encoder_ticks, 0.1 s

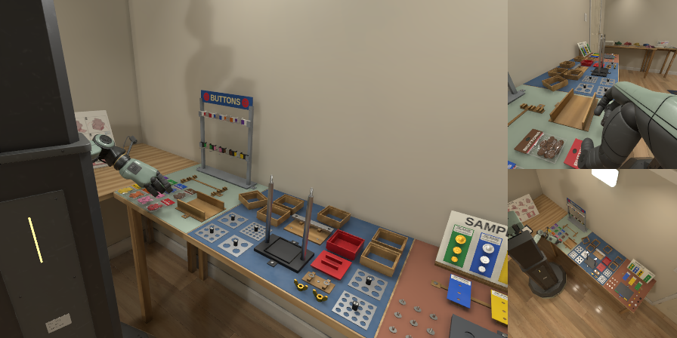R joints 56 -16 105 128 80 -51, 126 -389 76, 5 -56 -83, -98 -20 7, 33, tips 21 20 133, 21 92 134, 8 52 89, -14 48 79. Torso joints 737. Base. Camera -827 -32 552, 72 -60 -36, -63 -78 4
2680,1870,3242,3508,2962,1463,33,21,20,133,21,92,134,8,52,89,-14,48,79,737,0,0,2048

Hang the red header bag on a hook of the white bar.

2655,1889,3244,3594,3073,1417,33,21,20,133,21,92,135,8,52,89,-14,49,79,737,0,0,2048
